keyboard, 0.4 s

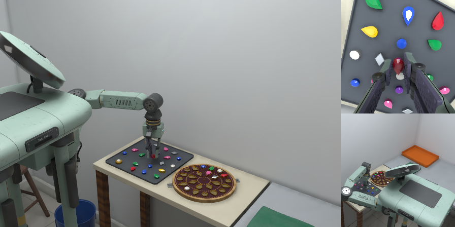R -63 854 1482, 0 100 0, -97 0 22, 19. Base. Camera 913, 1 41 91, 100 -2 0

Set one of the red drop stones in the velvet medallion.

> d83 r10 s25 q14 x3
